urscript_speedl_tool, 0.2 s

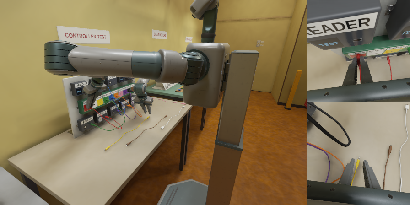R -44 507 1142, 18 87 47, 94 -1 -35, 27. L -397 368 909, -44 87 23, 48 1 88, 10. Base. Camera 564, 0 35 94, 100 -1 0

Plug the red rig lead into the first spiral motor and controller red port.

speedl(in_tool([0.000, 0.002, -0.001, 0.00, 0.00, 0.00]), a=5) # right
rq_move(201) # right
speedl(in_tool([0.002, -0.003, 0.000, 0.00, 0.00, 0.00]), a=5) # left
rq_move(207) # left
set_base([-0.002, 0.000, 0.00])
